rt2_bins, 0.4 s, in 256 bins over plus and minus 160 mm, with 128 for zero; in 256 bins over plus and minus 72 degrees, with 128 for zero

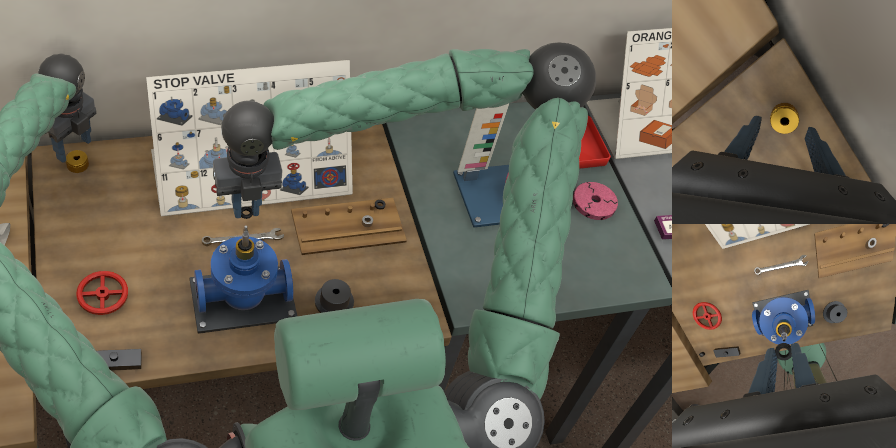R 578 21 1076, 0 0 -100, -7 -100 0, 21. L 1005 291 841, 1 0 -100, 59 -80 0, 62. Base. Camera -459 309 2437, 56 -25 -79, -29 -95 10

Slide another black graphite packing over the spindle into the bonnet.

0 127 128 120 128 128 128 224 128 128 128 128 128 128 112 128 128 128
